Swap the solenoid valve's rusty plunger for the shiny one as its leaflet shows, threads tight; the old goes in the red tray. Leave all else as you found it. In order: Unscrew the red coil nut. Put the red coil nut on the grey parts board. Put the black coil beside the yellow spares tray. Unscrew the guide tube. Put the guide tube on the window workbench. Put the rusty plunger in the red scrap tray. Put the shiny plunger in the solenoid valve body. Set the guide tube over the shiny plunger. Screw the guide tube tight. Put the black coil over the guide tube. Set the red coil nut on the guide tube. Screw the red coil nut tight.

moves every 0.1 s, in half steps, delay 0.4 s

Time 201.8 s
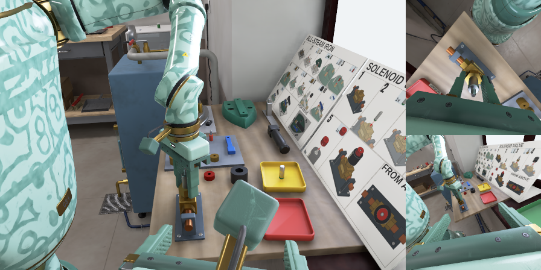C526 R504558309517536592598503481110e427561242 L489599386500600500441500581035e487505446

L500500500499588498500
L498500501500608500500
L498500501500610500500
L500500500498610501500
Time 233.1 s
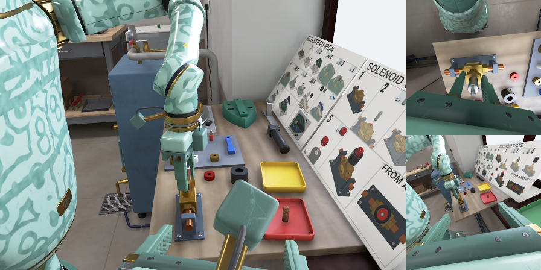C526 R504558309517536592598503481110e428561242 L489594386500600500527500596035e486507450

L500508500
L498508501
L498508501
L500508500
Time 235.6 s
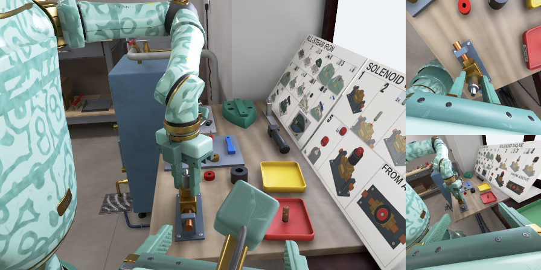C526 R504558309517536592598503481110e428561242 L489599386500600500570500429035e486522454

L500500500497616499500
L500500500496614500500
L500500500496614500500
L500500500496614500500
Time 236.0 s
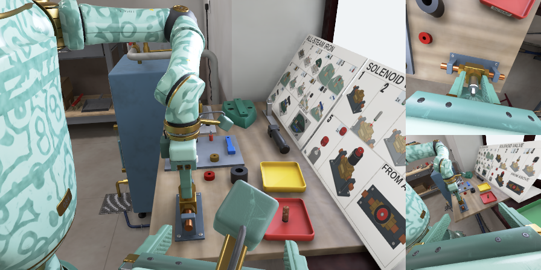C526 R504558308517536592598503481110e428561242 L489599386500600501492501400035e485526455

L500500500496610502500
L500500500498584501500
L500500500498554501500
L500500500498524501500
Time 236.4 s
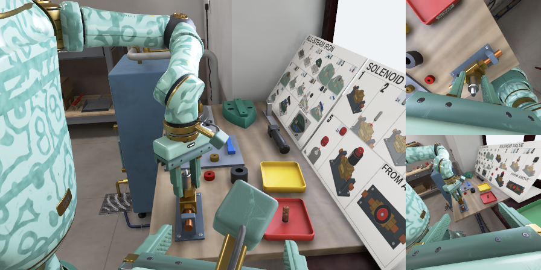C526 R504558309517536592598503481110e428561242 L489599386500600501419501442035e484530456

hold
hold
L500500500500500500510
hold
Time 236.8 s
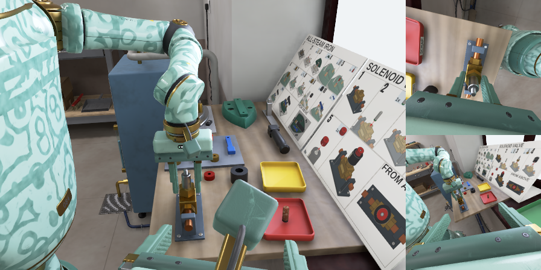C526 R504558309517536592598503481110e428561242 L489599386500600500400500501035e483534457

hold
hold
L497500499501492502500
L498500501501450502500
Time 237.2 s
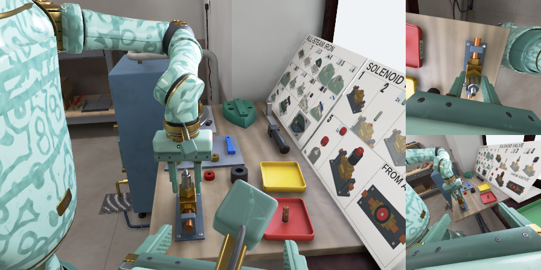C526 R504558309517536592598503481110e428561242 L489599386500600500400500504036e483534457

L498498501500406500500
L498498501500386500500
L498498501501382502500
L500498500503380501500
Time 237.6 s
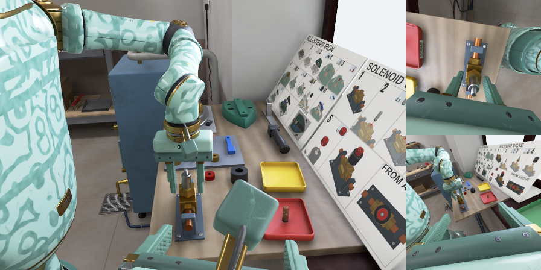C526 R504558309517536592598503481110e428561242 L489599386500600500400500502045e483534457

L500498500503384501500
L500500500502380499500
L500500500502382499500
L498498501501380502500
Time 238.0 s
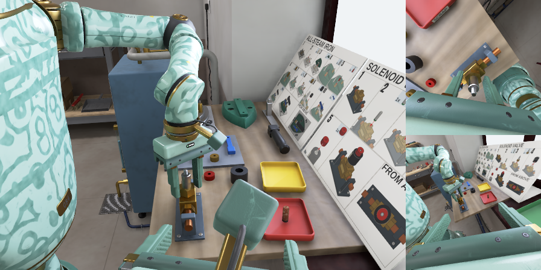C526 R504558309517536592598503481110e428561242 L489599386500600499428499430045e484530457

L498498501501382502500
L500500500500382500500
L500500500502380499500
L498498501503382501500
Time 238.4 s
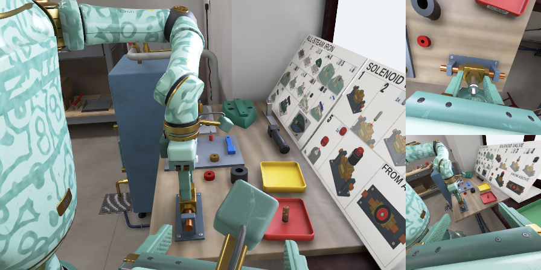C526 R504558309517536592598503481110e428561242 L489599386501600500509500400045e485525455

L498498501501382502500
L500500500501382502500
L500500500501382502500
L500498500502380499500
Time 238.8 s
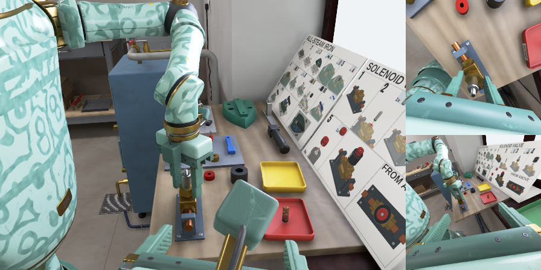C526 R504558309517536592598503481110e428561242 L489599386501600500576499435045e486521454

L498498501502380499500
L498498501500384500500
L498500501501384502500
L500500500501384502500
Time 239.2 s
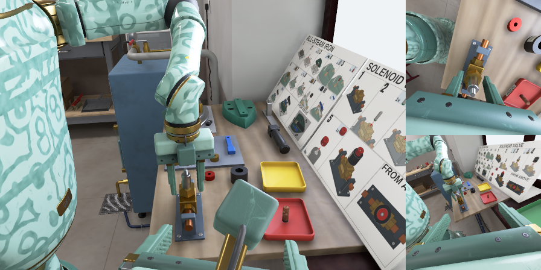C526 R504558309517536592598503481110e428561242 L489599386500600500598500518045e487516452

L500498500500382500500
L497498499500380500500
L497498499501388502500
L500500500501416502500
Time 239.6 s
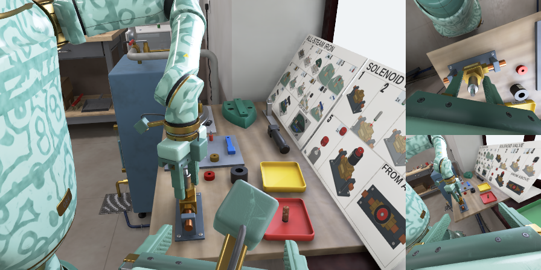C526 R504558309517536592598503481110e428561242 L489599386500600500537500593045e487511449

L501500502500446500460
L500498500500476500460
L498498501500492500464
hold
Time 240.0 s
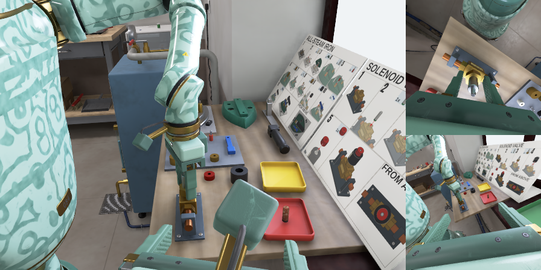C526 R504558309517536592598503481110e428561242 L488599386500600500453500588045e487505446

L498498501500508500500
L498498501500550500500
L498498501499594498500
L498498501499616498500e499530518
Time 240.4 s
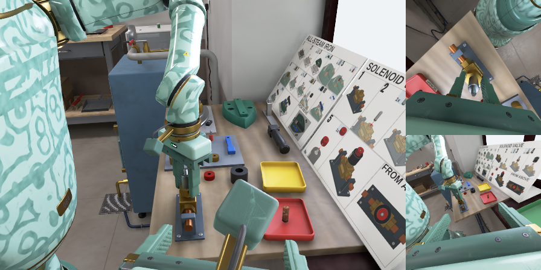C526 R504558309517536592598503481110e428561242 L489599386500600500432500573035e487504446

L498498501497618499500
L498498501498620501500
L498498501498620501500
L498498501497618499500
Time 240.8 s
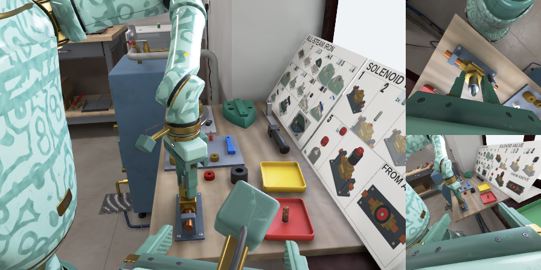C526 R504558308517536592598503481110e428561242 L489599386500600500463500593035e487506447

L498498501497618499500
L498498501498618501500
L498498501498620501500
L498498501498618501500
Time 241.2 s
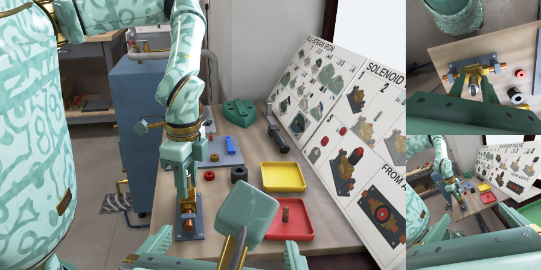C526 R504558308517536592598503481110e427561242 L489599386500600501549500587035e487512450

L498498501498618501500
L498498501497618499500
L500498500497620499500
L500498500499618498500
